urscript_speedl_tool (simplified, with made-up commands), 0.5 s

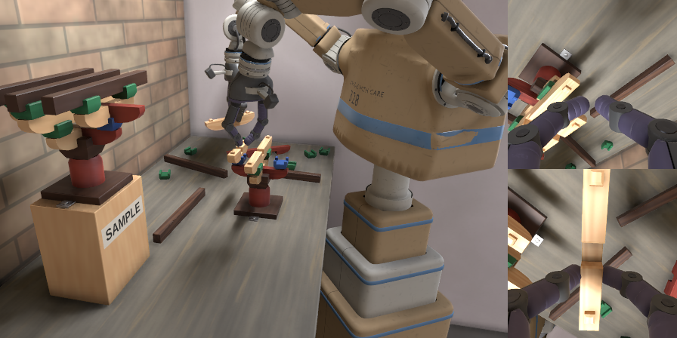R -48 278 1094, 0 100 1, -42 0 91, 12, tips 0 -15 145, 0 13 146. L -19 250 790, -13 97 22, -86 0 -52, 4, tips 0 10 146, 0 -10 147. Base. Camera 487, 0 37 93, 100 -1 0

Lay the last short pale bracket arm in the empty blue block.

right: speedl(in_tool([-0.012, -0.096, -0.026, -0.01, 0.00, -0.62]), a=5)
right: rq_move(254)
right: set_thumb([0.000, 0.000, 0.000])
right: set_index([0.000, 0.000, 0.000])
left: speedl(in_tool([0.001, 0.000, 0.000, 0.00, 0.00, 0.00]), a=5)
left: rq_move(247)
left: set_thumb([0.000, 0.000, 0.000])
left: set_index([0.000, 0.000, 0.000])
set_base([0.000, 0.000, 0.000])
